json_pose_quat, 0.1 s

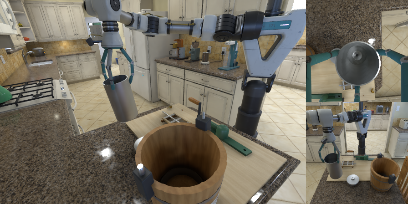R 455 -601 299, 3 -4 -100, -93 -37 -1, 103, tips 0 -56 199, 51 31 199, -49 29 200. Base. Camera 950 -191 497, -81 -39 -43, -41 91 -6
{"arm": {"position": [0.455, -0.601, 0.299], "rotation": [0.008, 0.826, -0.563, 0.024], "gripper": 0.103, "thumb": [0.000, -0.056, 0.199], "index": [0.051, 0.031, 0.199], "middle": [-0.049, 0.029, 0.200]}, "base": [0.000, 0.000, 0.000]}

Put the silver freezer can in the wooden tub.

{"arm": {"position": [0.487, -0.557, 0.341], "rotation": [-0.002, 0.852, -0.523, 0.023], "gripper": 0.088, "thumb": [0.000, -0.027, 0.195], "index": [0.014, 0.005, 0.193], "middle": [-0.011, 0.008, 0.193]}}
